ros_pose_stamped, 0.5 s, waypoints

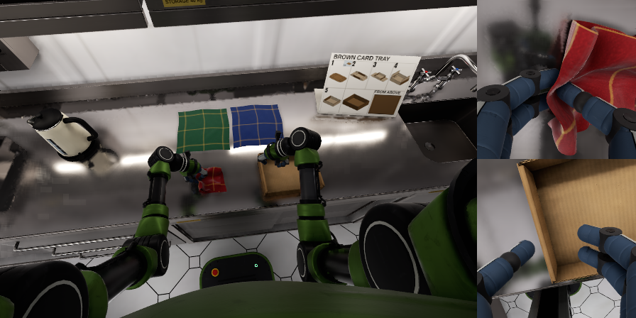R 489 -207 147, 17 -3 -98, -17 -99 0, 40, tips 0 -29 145, 12 28 146, -12 28 147. L 515 113 26, 0 -13 -99, 0 -99 13, 0, tips 0 9 142, 12 -4 145, -12 -4 145. Base. Camera 98 -10 928, 48 -7 -88, -15 -99 0
right_pose: {position: {x: 0.4890, y: -0.2073, z: 0.1471}, orientation: {x: 0.993, y: -0.084, z: 0.087, w: 0.006}}
right_gripper: {position: 0.0402}
right_thumb: {thumb_x: 0.0000, thumb_y: -0.0295, thumb_z: 0.1453}
right_index: {index_x: 0.0115, index_y: 0.0278, index_z: 0.1464}
right_middle: {middle_x: -0.0115, middle_y: 0.0279, middle_z: 0.1468}
left_pose: {position: {x: 0.5152, y: 0.1132, z: 0.0262}, orientation: {x: 0.998, y: -0.001, z: -0.001, w: 0.068}}
left_gripper: {position: 0.0000}
left_thumb: {thumb_x: 0.0000, thumb_y: 0.0090, thumb_z: 0.1420}
left_index: {index_x: 0.0115, index_y: -0.0043, index_z: 0.1449}
left_middle: {middle_x: -0.0115, middle_y: -0.0041, middle_z: 0.1446}
base: {forward: 0.0000, left: 0.0000, turn_left: 0.000}

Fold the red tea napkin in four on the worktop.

right_pose: {position: {x: 0.4890, y: -0.2072, z: 0.1471}, orientation: {x: 0.993, y: -0.084, z: 0.087, w: 0.006}}
right_gripper: {position: 0.0407}
right_index: {index_x: 0.0115, index_y: 0.0287, index_z: 0.1465}
right_middle: {middle_x: -0.0115, middle_y: 0.0282, middle_z: 0.1469}
left_pose: {position: {x: 0.5150, y: 0.1204, z: 0.0272}, orientation: {x: 0.998, y: 0.001, z: 0.001, w: 0.057}}
left_gripper: {position: 0.0402}
left_thumb: {thumb_x: 0.0000, thumb_y: 0.0289, thumb_z: 0.1454}
left_index: {index_x: 0.0115, index_y: -0.0282, index_z: 0.1467}
left_middle: {middle_x: -0.0115, middle_y: -0.0287, middle_z: 0.1465}
base: {forward: 0.0001, left: 0.0001, turn_left: 0.000}
